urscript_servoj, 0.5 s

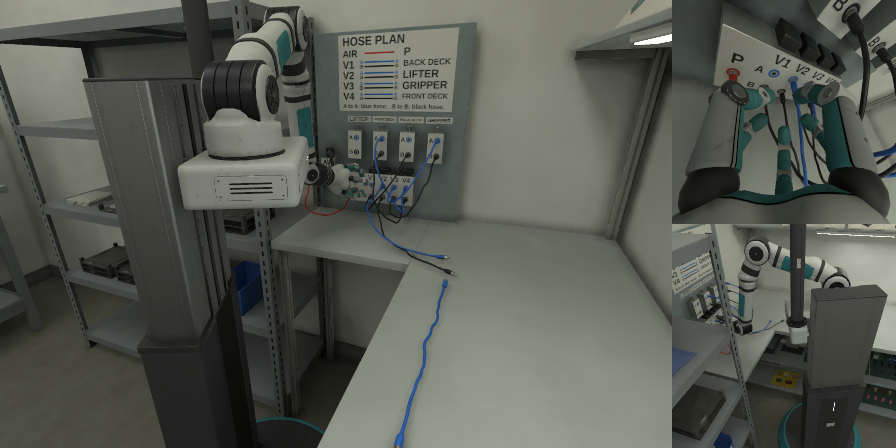R joints -80 60 109 43 -62 101, 318 588 165, 72 61 -35, 53 -79 -29, 45, tips 0 -30 147, 29 -9 146, 18 25 147, -18 25 146, -29 -9 147. Torso joints 895. Base. Camera 224 -713 530, 1 93 -37, 100 -2 -2
servoj([-1.3914, 1.0528, 1.9009, 0.7437, -1.0776, 1.7575])
rq_move(182)
set_thumb([0.000, -0.030, 0.147])
set_index([0.029, -0.009, 0.146])
set_middle([0.018, 0.025, 0.147])
set_ring([-0.018, 0.025, 0.146])
set_little([-0.029, -0.009, 0.147])
set_torso([0.895])
set_base([0.000, 0.000, 0.0000])

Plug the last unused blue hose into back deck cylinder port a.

servoj([-1.4878, 0.9466, 1.8807, 1.2796, -0.8940, 1.2840])
set_thumb([0.000, -0.031, 0.147])
set_index([0.029, -0.010, 0.147])
set_middle([0.017, 0.025, 0.147])
set_ring([-0.018, 0.024, 0.146])
set_little([-0.029, -0.010, 0.147])
set_base([0.000, 0.000, 0.0002])
